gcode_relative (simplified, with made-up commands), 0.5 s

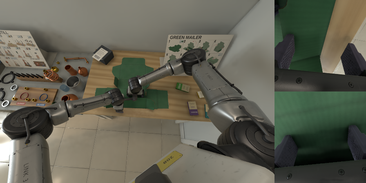R 432 -151 795, 0 0 -100, -55 -84 0, 94. L 410 -21 824, -1 -1 -100, -83 56 0, 87. Base. Head -31 69. Camera 207 -30 1516, 31 -19 -93, -52 -85 0

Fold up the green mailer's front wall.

T2 G91 G1 X-10.8 Y15.4 Z26.7 A0.0 B0.0 C0.0 S90.1
